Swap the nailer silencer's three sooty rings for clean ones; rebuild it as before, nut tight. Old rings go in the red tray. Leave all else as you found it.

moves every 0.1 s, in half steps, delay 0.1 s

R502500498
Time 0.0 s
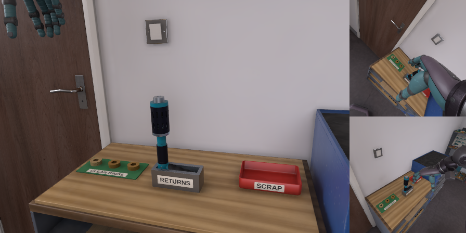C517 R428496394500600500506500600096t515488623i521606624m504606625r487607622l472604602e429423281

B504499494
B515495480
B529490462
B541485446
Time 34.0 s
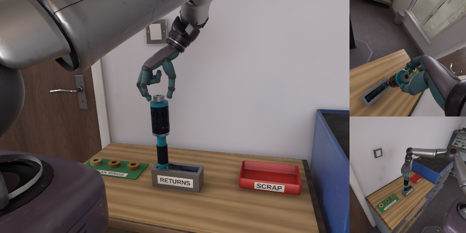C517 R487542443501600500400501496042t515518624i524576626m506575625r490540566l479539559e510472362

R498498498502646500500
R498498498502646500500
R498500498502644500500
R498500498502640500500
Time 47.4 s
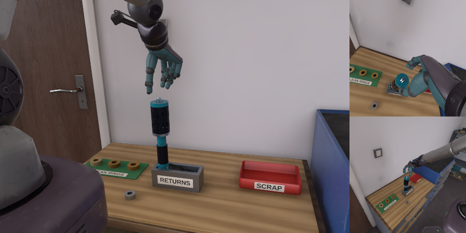C517 R487538443482598510551500586065t515507624i523587626m507587625r490540566l478539559e454431352

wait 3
R500500498
hold
hold
R502500496
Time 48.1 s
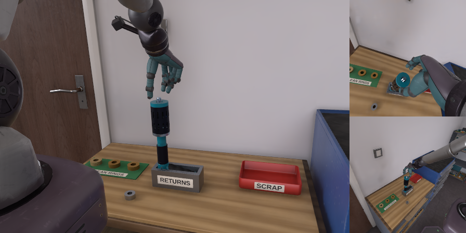C517 R487539443482598511551500586065t515507624i523587626m507587625r490540566l478539559e455431352

hold
hold
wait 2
Rt500497500i499504500m499493499
Rt500491501i496510501m498475489
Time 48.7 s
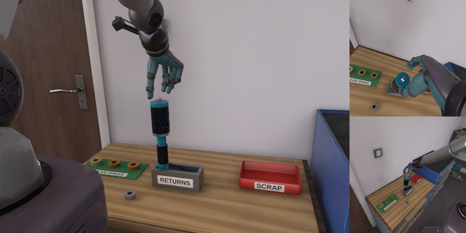C517 R487539443482598511551500586065t515506624i523588626m506585625r490540566l478539559e455431352

Rt500485500i493515499m499464470
Rt500485499i493513498m500468458
Ri496508498m502483468
hold
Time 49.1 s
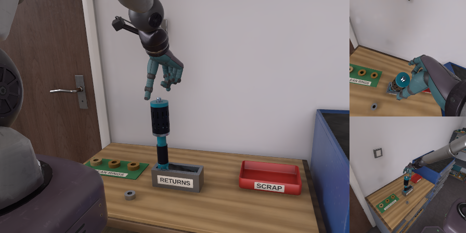C517 R487539443482598511551500586070t515490624i516604624m506546587r490540566l478539559e455431352

Rm500498493
Rm500500495
hold
hold
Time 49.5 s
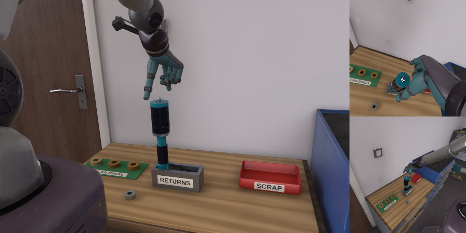C517 R487539443482598511551500586071t515488623i515604624m506543575r490540566l478539559e455431352

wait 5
R502514498t500508501i499496501
R502528500t500516501i499488501
R504542500t500515501i500488501
R504544498t500512500i500491499
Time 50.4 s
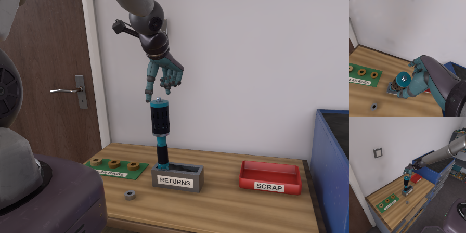C517 R487543443482598511551500586051t515502624i515592626m506543575r490540566l478539559e458432354

R502540496t500505500i500491499
R500534496t500505500i500496500
R500522498500500500500t500502500i500499500
Rt500506500i500496500m500500499
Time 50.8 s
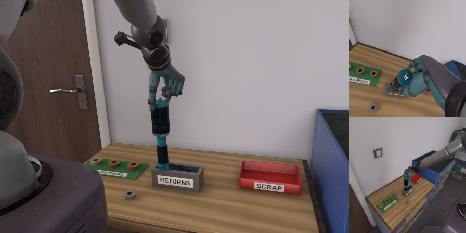C517 R487549443482598511551500586041t515509624i515586625m506543575r490540566l478539559e463434356

Rt500501500i500498500
Rt500504500i500495500
Ri500495500
Rt500503500i500495500
